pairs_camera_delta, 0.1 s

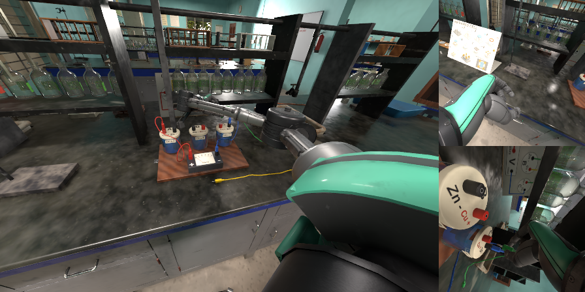R 6 -153 695, 83 27 49, -26 -59 77, 2, tips 16 34 124, 16 56 125, 7 45 63, -10 43 56, -22 41 51. L -497 176 152, 37 23 90, 82 37 -43, 16, tips 15 -25 124, 15 -69 126, 6 -44 74, -10 -40 66, -22 -39 60. Base. Head -41 33. Camera 479, 5 -80 -59

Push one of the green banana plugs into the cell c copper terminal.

R: position x=+0 y=+0 z=+0 rotation rx=+0.0 ry=-0.1 rz=+0.0 grip=-1 thumb thumb_x=+0 thumb_y=+6 thumb_z=-2 index index_x=+1 index_y=-7 index_z=-2 middle middle_x=-1 middle_y=+0 middle_z=+0 ring ring_x=-1 ring_y=+0 ring_z=+0 little little_x=+1 little_y=+0 little_z=+1 | L: position x=+0 y=+0 z=+0 thumb thumb_x=+0 thumb_y=+1 thumb_z=+0 index index_x=+1 index_y=+1 index_z=+0 middle middle_x=+0 middle_y=+0 middle_z=+0 ring ring_x=+0 ring_y=+0 ring_z=+0 little little_x=+0 little_y=+0 little_z=-1 | base forward=+0 left=+0 turn_left=+0.0 | head pan=+0.1 tilt=+0.0
